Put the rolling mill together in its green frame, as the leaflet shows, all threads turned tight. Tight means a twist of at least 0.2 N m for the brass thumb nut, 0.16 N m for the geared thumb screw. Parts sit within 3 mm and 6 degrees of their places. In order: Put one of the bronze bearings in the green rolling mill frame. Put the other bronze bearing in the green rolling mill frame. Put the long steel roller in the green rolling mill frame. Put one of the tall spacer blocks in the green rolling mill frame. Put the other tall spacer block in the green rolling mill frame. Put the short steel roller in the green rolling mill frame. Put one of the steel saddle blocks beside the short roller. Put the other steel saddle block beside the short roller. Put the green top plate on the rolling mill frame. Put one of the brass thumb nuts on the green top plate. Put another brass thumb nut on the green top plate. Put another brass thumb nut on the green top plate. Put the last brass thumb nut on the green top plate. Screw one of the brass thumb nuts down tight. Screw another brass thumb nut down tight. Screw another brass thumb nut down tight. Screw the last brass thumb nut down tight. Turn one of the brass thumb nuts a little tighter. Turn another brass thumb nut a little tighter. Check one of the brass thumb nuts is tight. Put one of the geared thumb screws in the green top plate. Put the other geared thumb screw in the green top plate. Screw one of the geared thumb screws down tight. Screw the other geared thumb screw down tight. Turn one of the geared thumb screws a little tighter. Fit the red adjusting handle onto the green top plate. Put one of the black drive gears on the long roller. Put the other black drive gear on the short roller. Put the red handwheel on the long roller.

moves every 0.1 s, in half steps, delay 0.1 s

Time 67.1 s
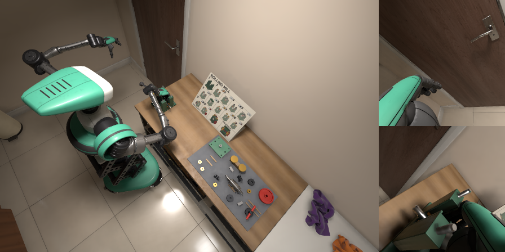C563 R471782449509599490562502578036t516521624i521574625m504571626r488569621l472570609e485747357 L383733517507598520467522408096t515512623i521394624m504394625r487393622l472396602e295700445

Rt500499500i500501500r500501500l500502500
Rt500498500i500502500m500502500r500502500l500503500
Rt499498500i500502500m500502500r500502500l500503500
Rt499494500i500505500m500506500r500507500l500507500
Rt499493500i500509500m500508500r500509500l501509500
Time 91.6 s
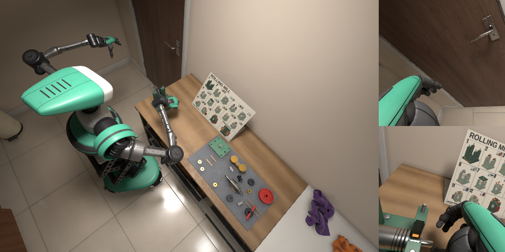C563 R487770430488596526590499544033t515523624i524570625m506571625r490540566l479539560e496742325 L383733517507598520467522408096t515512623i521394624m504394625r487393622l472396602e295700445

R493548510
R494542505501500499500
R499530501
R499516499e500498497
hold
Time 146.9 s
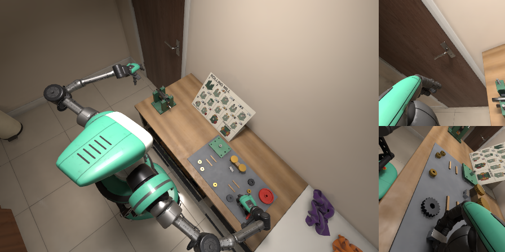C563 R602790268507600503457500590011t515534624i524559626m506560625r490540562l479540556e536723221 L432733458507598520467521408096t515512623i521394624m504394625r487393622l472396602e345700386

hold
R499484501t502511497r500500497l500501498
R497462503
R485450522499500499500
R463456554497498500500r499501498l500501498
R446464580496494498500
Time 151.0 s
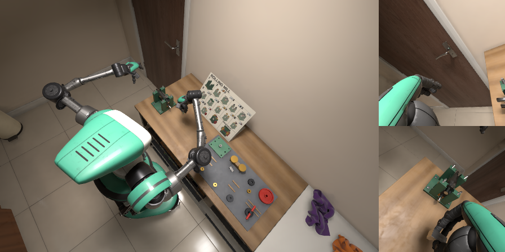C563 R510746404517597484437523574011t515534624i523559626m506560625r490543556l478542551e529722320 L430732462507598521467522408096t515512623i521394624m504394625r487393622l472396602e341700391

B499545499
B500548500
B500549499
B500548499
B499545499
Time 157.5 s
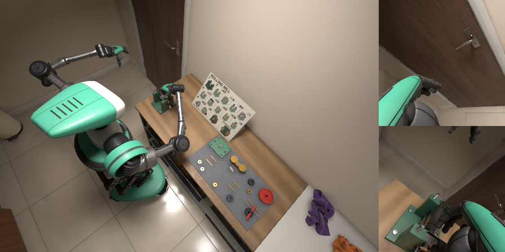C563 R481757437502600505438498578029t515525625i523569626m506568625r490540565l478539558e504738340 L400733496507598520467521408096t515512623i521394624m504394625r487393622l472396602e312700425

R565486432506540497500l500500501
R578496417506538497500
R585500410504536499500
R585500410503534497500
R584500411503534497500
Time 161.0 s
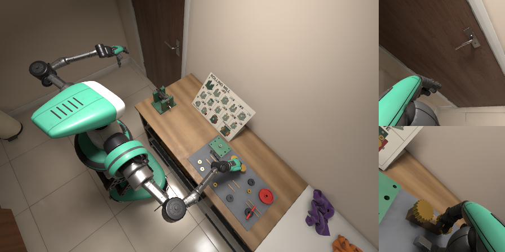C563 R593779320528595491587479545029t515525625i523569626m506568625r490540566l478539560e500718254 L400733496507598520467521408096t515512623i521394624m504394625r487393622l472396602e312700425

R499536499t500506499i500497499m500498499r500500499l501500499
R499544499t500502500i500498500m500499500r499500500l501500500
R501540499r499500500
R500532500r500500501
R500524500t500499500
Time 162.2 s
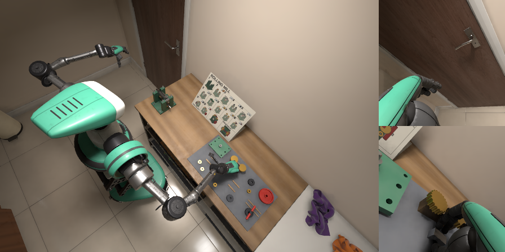C563 R593790320528595491587479545023t514528624i523566626m506566625r490540567l479539560e501723256 L400733496507598520467522408096t515512623i521394624m504394625r487393622l472396602e312700425

Rt501505500i500494500m500495500
Rt501505500i500499499m500495500
Rm500495500
Rt501502500i500498500m501500500
Rt501506498i500495499m500498498r500500499l500500499
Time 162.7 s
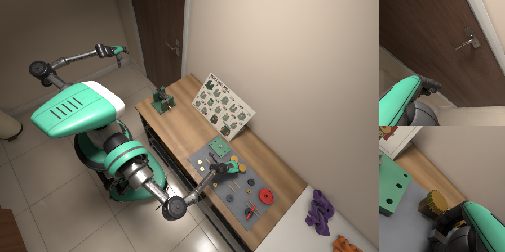C563 R593790320528595491587479545013t514531625i524560625m506560626r490540567l479539560e501723256 L400733496507598520467522408096t515512623i521394624m504394625r487393622l472396602e312700425

Rt501510497i499493499m500496498r500500497l500500497
Rt502513496i499493498m499494497
Ri499494498r500500497l501500497
Rr500500497l501501498
Ri499494498m500495498r500500497l501501498
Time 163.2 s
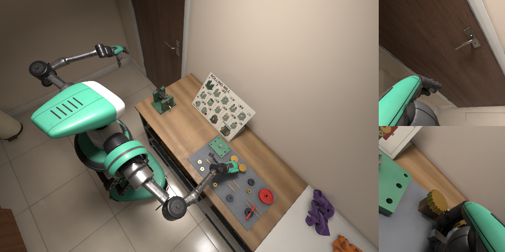C563 R593790320528595491587479545011t514532624i524558626m506559625r490540563l479539557e501723256 L400733496507598520467522408096t515512623i521394624m504394625r487393622l472396602e312700425

Rr500500497l500500498
hold
R500488500500498500500r500501497l500500498
R499466501
R491440511500496500500t501510497m500496498r500501498l500501498
R473422530499490501500t501508498i499495499m500497499r500501498
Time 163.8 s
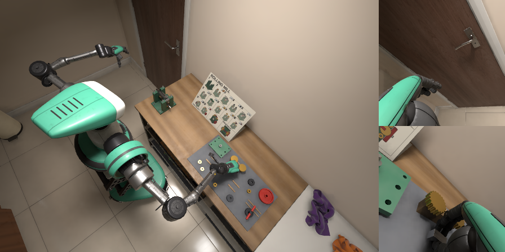C563 R593788320528595491586479546011t515532624i524558625m506559625r490541558l479540553e501721255 L400733496507598520466521408096t515512623i521394624m504394625r487393622l472396602e312700425

R457412545499484501500t501510497i499495498m499496498l500501499
R447410555500480503500t502511497i498494498r499501499l500501499
R443408559498476504500t502512496m499495498r499501499
R443408562498476504500r500502499
R443408562498476504500i499493498
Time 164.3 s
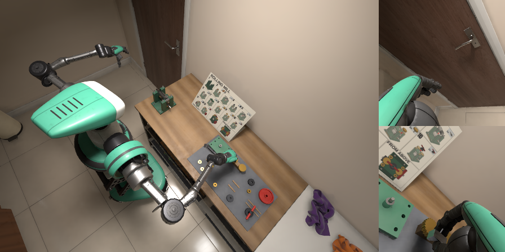C563 R582765332528596494579481558011t515532624i523558626m506559625r490542556l478542551e499712253 L400733496507598520467522408096t515512623i521394624m504394625r487393622l472396602e312700425

R441408560498476504500r500501500
R441408560498476504500
R441408563498478504500e523528525
R441408563498476504500e531536539
R440410564498476504500
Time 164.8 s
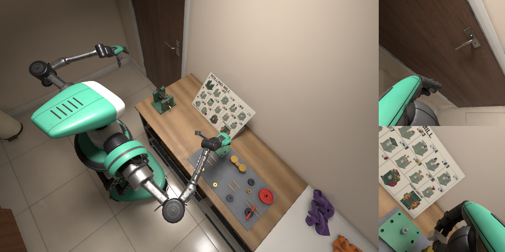C563 R568744346526596498567483573011t515532624i524557626m506559625r490543556l478542551e502714256 L400733496507598520467522408096t515512623i521394624m504394625r487393622l472396602e312700425

R435424568498474504500
R429438577497472503500
R422458583497470503500
R418478588497468503500
R416492589497466503500
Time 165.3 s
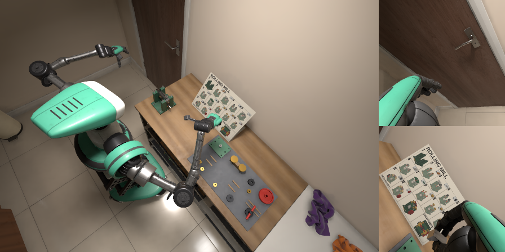C563 R548723367524597502546487588011t515532624i524557626m506559625r490543556l478542551e512723274 L400733496507598520467522408096t515512623i521394624m504394625r487393622l472396602e312700425

R416496589496466504500
R416498589496466504500
R416500589497466503500
R416500589497468503500
R416500589496468501500t501512497i499493497m500496499
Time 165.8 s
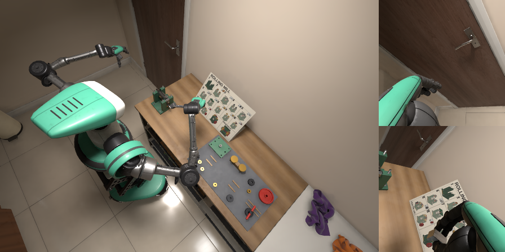C563 R525722391520598505516492598011t515532624i524557626m506559625r490543556l478542551e518727298 L400733496507598520467522408096t515512623i521394624m504394625r487393622l472396602e312700425

R416502589496466501500
R415508587496466501500e490492586
R416518586497468500500
R418528585499468501500
R422540583499468501500
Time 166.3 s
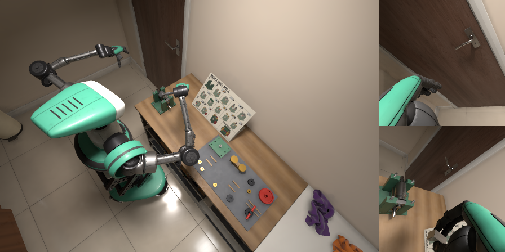C563 R503724415518598505486497599011t514532624i524557625m506559625r490543556l478542551e516725322 L400733496507598520467522408096t515512623i521394624m504394625r487393622l472396602e312700425

R423550582497470500500
R426556579497472500500
R425556578497472500500
R425556578499470499500
R426558579499470499500
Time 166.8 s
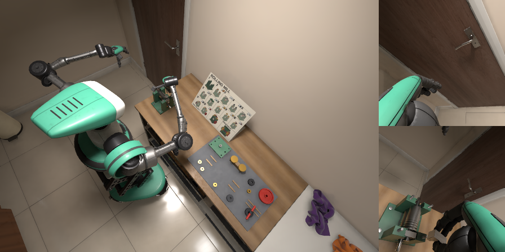C563 R482738437516599506459501591011t514532624i524557625m506559625r490543556l478542551e506728342 L400733496507598520467521408096t515512623i521394624m504394625r487393622l472396602e312700425

R431558575499472501500
R434558570499474501500e451492553
R450556552500480500500e469482537
R473554530501490499500e487488515
R492542512e499498501
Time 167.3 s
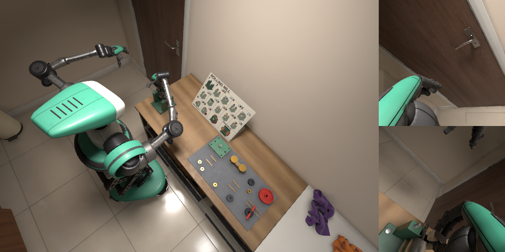C563 R464753456515599506438505578011t514532624i524557625m506559625r490543556l478542551e493727358 L400733496507598520467521408096t515512623i521394624m504394625r487393622l472396602e312700425

R501520501501500501500
hold
Rt502509498i499495499m500497499
hold
R499502501499502499500
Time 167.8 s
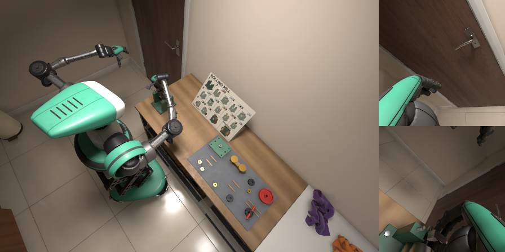C563 R463758457515599507437504578011t514532624i524557625m506559625r490543556l478542551e493726358 L400733496507598520466521408096t515512623i521394624m504394625r487393622l472396602e312700425

R497508503495504494500e494484511
R498510504493506493500e492478512
R500506503e498482507
R500504500e504488499
R501506499e506490497
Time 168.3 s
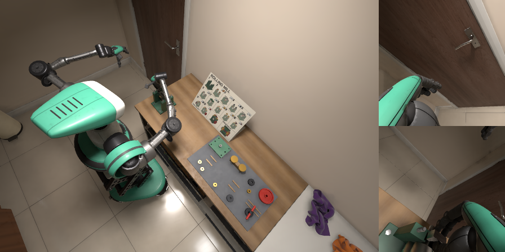C563 R463760458519598503440509579011t514532625i524557626m506559626r490543556l478542551e492723360 L400733496507598520467522408096t515512623i521394624m504394625r487393622l472396602e312700425

R503506500e503490500
R504504502e501490501
R503502503e501490501
Re501488501
R500502503
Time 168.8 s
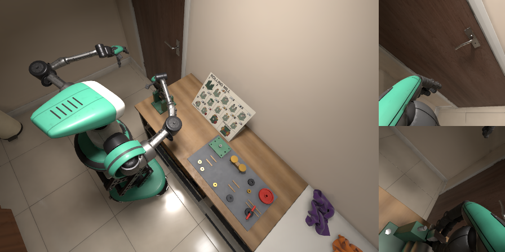C563 R463762458519598503440509579011t514532625i524557626m506559626r490543556l478542551e493720359 L400733496507598520467522408096t515512623i521394624m504394625r487393622l472396602e312700425

R498502504t502511497i498494497m500496498e498488504
R499504501503500500500t501510497e504494499
R499506499508500503500e516506485
R502508493521498511500t501513497
R506508489533498518500t502514496i499495499
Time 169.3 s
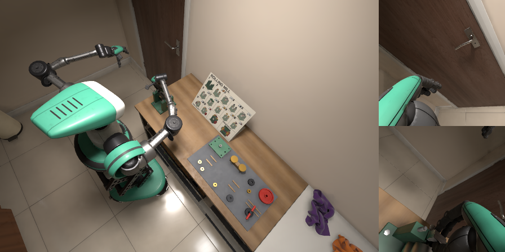C563 R463762459518598506440506580011t515531625i523556625m506558625r490543556l478542551e495719358 L400733496507598520466522408096t515512623i521394624m504394625r487393622l472396602e312700425

R506506489532498517500
R502508493518500511500
R500508500506500503500t502512497i499493497m500496498
hold
hold
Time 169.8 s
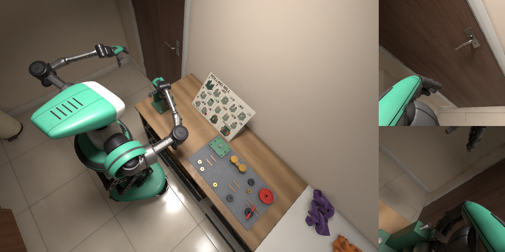C563 R464762457508596525439485578011t514533624i523557626m506559625r490543556l478542551e502726349 L400733496507598520467522408096t515512623i521394624m504394625r487393622l472396602e312700425

hold
R498496504486500494500
R496484507474500486500
R493478510471500483500
R491480505472498485500e460444548
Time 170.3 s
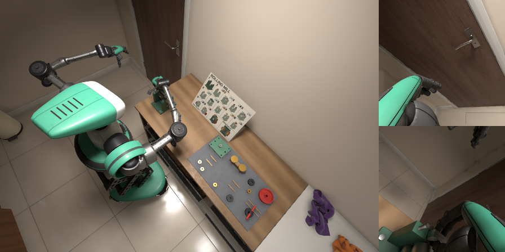C563 R464761458513598516439495579011t514532625i524557625m507559625r490543556l478542551e499722353 L400733496507598520467521408096t515512623i521394624m504394625r487393622l472396602e312700425

R496488501482500489500
hold
R501498499
hold
R499500501
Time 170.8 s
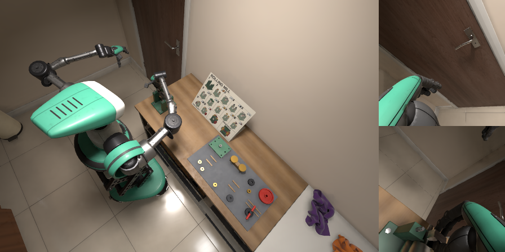C563 R463758458521598503439511579011t514532625i524557625m507559625r490543556l478542551e494715360 L400733496507598520466522408096t515512623i521394624m504394625r487393622l472396602e312700425

R497504500497500497500
R499508499496500496500e494486505
R499508499e499482501
R500506500e500488500
R501506499
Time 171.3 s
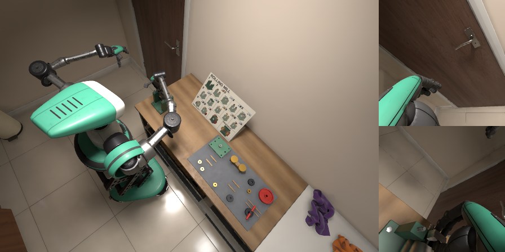C563 R463760458523597501439513578011t514532625i524557625m507559625r490543556l478542551e493713360 L400733496507598520467522408096t515512623i521394624m504394625r487393622l472396602e312700425

R503506500
R503506500
R503502503
R503500503
R500502503
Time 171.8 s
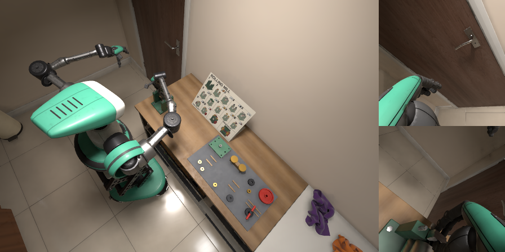C563 R463761458523597501439513578011t514532625i524557625m507559625r490543556l478542551e493713360 L400733496507598520467521408096t515512623i521394624m504394625r487393622l472396602e312700425

R497502503
R497502503
R500504500507500502500
R502506496514500506500
R505508490526500514500
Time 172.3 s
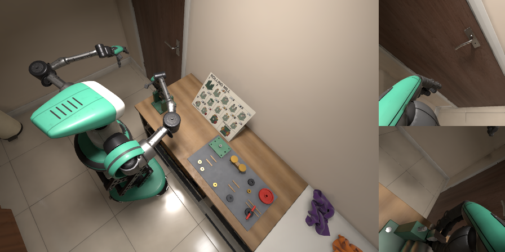C563 R463762459523597501440513579011t515532625i524557625m507558625r490543556l478542551e493713360 L400733496507598520466522408096t515512623i521394624m504394625r487393622l472396602e312700425

R506506489536498518500
R505504490526498514500
R502506496
R500506500501500501500
hold
